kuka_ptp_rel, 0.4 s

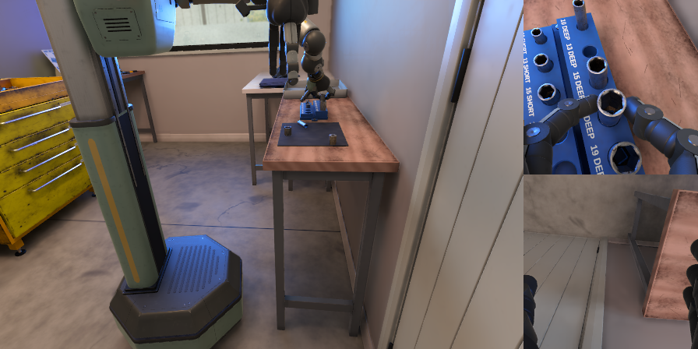R joints 137 56 -133 124 -75 19 61, 436 -314 1063, 0 0 -100, 0 100 0, 126, tips 0 -75 145, 23 74 147, 0 74 147, -23 74 147. L joints 93 7 -137 68 -76 -21 -52, 673 301 885, 37 66 -66, 86 -50 -2, 16, tips 0 18 144, 23 -80 145, 0 -16 146, -23 -88 140. Torso joints 770. Base. Camera 354 -914 1128, 3 90 -44, 100 -5 -5

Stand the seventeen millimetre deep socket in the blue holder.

L: PTP_REL {A1 -1.18, A2 -0.32, A3 -0.32, A4 -1.19, A5 0.73, A6 -0.31, A7 -0.22}
L: GRIP(1.9)
